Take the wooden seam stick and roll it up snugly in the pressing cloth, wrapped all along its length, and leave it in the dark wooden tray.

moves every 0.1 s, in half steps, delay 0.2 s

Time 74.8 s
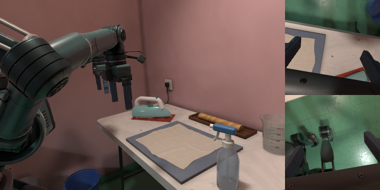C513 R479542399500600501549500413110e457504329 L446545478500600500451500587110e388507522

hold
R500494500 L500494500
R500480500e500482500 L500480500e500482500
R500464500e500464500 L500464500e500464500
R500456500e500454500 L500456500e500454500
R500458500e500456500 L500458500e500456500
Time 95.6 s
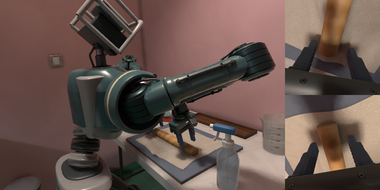C513 R539600432517598511418520447055e571513372 L509601479517598511418520447055e477517538

R447534466488500519500 L444536465488500519500
R459540475493500510500e507524522 L456542471495500511500
R474540485499500502500e504522522 L473540482498500504500
R488536492e503524517 L487534491501500498500
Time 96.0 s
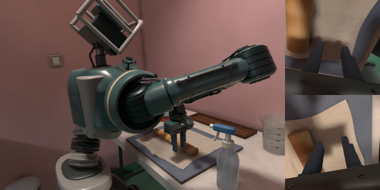C513 R528603425499600499416498446033e572516373 L497605472499600499416499446033e478521538

R496530495502500496500 L495528497503500495500
R498524499503500495500 L498524499
R500514500 L500516500
L500506500501500498500
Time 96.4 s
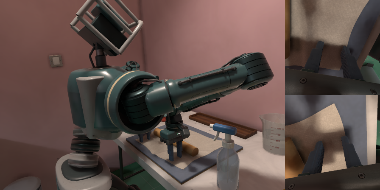C513 R525611423499600499416498446033e573521377 L493612469499600499416499446033e482526537

hold
hold
hold
hold
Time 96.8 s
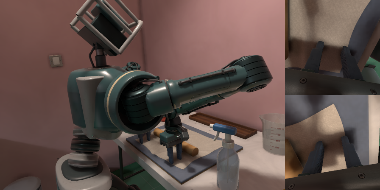C513 R525613423500600500416500446033e573522378 L493613469500600500416500446033e482527537

R502502501
hold
hold
R502506501
R500508500
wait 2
R502506501 L502506501
R502504501500500500490 L502504501500500500490
R505504503500500500490 L505504503500500500490
R509504505500500500490 L509504505501500498490
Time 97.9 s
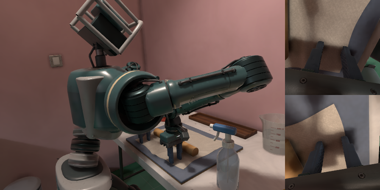C513 R525613423500600500416500446033e573522378 L493613469500600500416500446033e482527537

R509504505500500500490 L512504508
R511504505500500500490 L513504509501500498490
R509504505500500500494 L512504508500500500491
R510504507500500500494 L512504508500500500493
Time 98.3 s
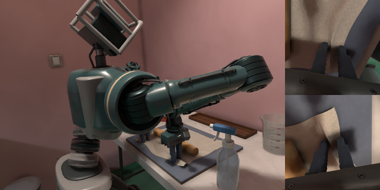C513 R526613424500600500416500446013e573522377 L494613470500600500416500446014e481527537

R510504507 L512504508
R511504505500500500495 L510504507503500499495
R507504504
hold
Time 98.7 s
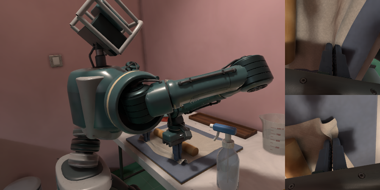C513 R528613425500600500416500446004e573522377 L495613471500600499416499446004e481527538

hold
hold
R505494503 L508492506
R510480507 L513480509e492478503
R519462512 L520462513e484464505
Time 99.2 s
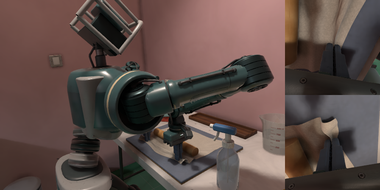C513 R528613425500600500416499446002e573522377 L496613471500600500416500446002e481527537

R526450515 L528450516e478460507
R536456523 L539454524e474468511
R544468529 L547468531e481480506
R547482531 L552482535e486490506
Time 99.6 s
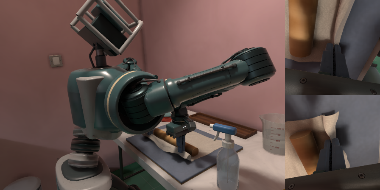C513 R533604428500600500416500446002e572517373 L501605474500600500416500446002e478521538

R547492531 L553492534e494498504
R541502525 L547500531e495502504
R532506521501500498500 L538506526
R524508515 L530508520
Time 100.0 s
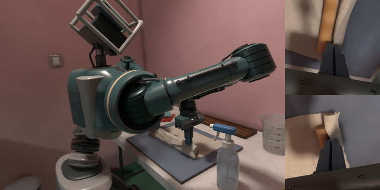C513 R543601434499600500416499446002e571514372 L512601481500600500416500446002e475518540

R517508511 L522508514
R510506507 L512506508
R505502503500500500520 L504502505500500500520
R505500503 L505500503
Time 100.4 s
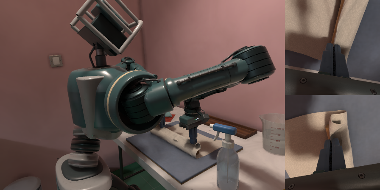C513 R547602437500600500416500446002e571516373 L518603485500600500416500446002e475519540

R509498505 L509498505
R508492506 L511492505
R506484505501500498540 L506484505501500498540
R498484499506500492540 L496484498505500491540
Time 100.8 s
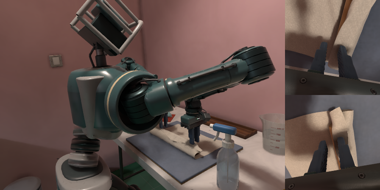C513 R549602438500600500416500446022e572516374 L519602486500600500416500446022e475519540

R487488491510500485533e493478492 L483488489510500485533
R473494482513502480500 L470492480513500480500
R468494479515500476500 L464494475515500476500
R473496482513500480500 L469496477513500480500
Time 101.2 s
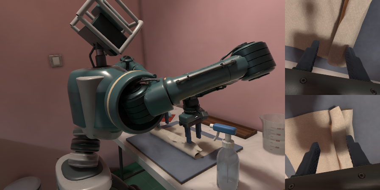C513 R547599437508600505416509446053e571513372 L517599485507600505416509447053e474517540

R481496488509500487500 L480498486509500487500e515488488
L491500495
L496500498
R500502500
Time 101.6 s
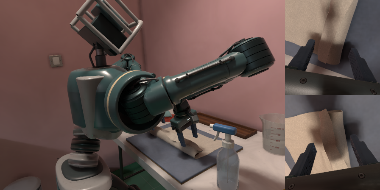C513 R542598434520597513418524447064e570511372 L512599481520597513418524448064e476514538

hold
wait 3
R498500499
hold
hold
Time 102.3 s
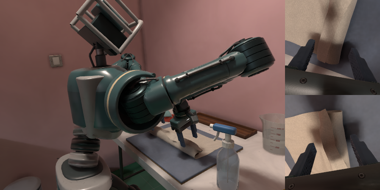C513 R542598434520597513418524447064e570511373 L511599481520597513418524448064e476514537

hold
R500510500503500495500 L499510502505500496500
R502522501507500490497 L502522501507500490497
R504538502508500488500 L505536503507500486500
R506546505508500488500e508532529 L507546504506500488500
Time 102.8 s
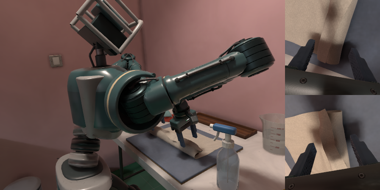C513 R542600434523596514419527448063e571512374 L511600481522596515419527448064e478515537

R508544506e506532523 L509544505504500493500
R508532506e508532506 L508532506
R505518503e505526498 L505518503
L502506501
